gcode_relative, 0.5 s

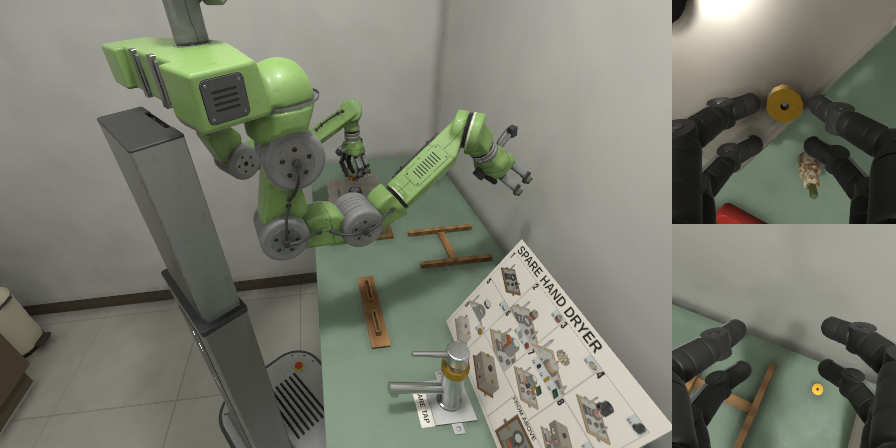R 626 -368 318, 68 -14 -71, -21 -98 0, 54, tips 18 -35 147, 18 35 146, -18 35 146, -18 -35 147. L 614 234 132, 0 0 -100, -9 100 0, 34, tips 19 25 147, 18 -25 146, -18 -24 147, -18 25 147. Base. Camera -230 -743 807, 49 65 -58, 76 -64 -8

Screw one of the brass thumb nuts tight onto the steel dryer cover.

T2 G91 G1 X-12.7 Y14.2 Z-0.6 A-0.3 B0.1 C63.4 S34.0
